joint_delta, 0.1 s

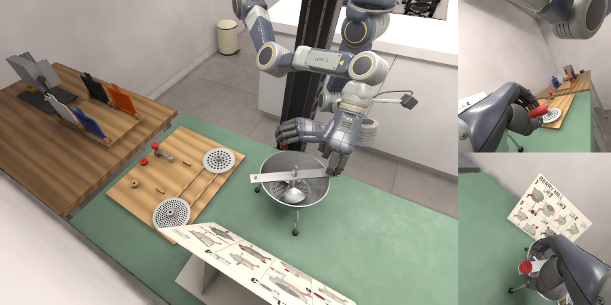R joints -54 77 -36 33 3 -88 63, 447 325 196, 1 1 -100, 99 12 1, 45, tips 13 17 124, 24 76 125, 7 77 125, -10 40 62, -22 40 56. L joints 78 -3 -45 108 84 -96 -59, 388 137 143, 23 -71 -66, -52 49 -70, 17, tips 15 -31 124, 21 -63 125, 4 -63 125, -13 -63 122, -28 -61 109. Torso joints 654. Base. Camera 916 357 710, -49 -43 -76, -60 80 -5

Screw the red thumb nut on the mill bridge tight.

R502526485497522483494499t500500500i500500500m500500500r499500503l500500502 L500498501500498500500485t501489497i499507498m500503499r500502499l500502499 B500500500
